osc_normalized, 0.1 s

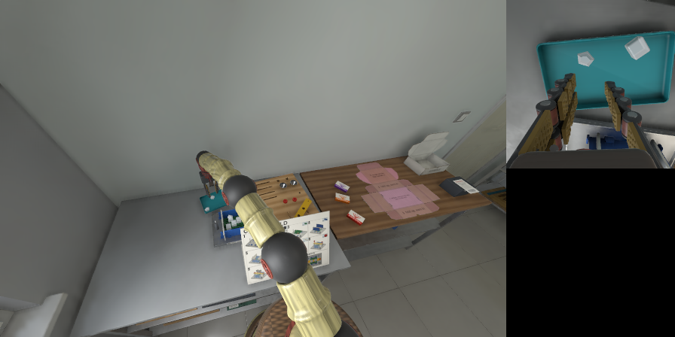R 772 366 962, 1 0 -100, 32 -95 0, 38. Base. Camera 64 189 1833, 71 -8 -70, -10 -99 0

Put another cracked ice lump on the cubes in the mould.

[0.043, 0.025, -0.065, -0.008, -0.003, 0.027, 0.43, 0.000, 0.000, 0.000]
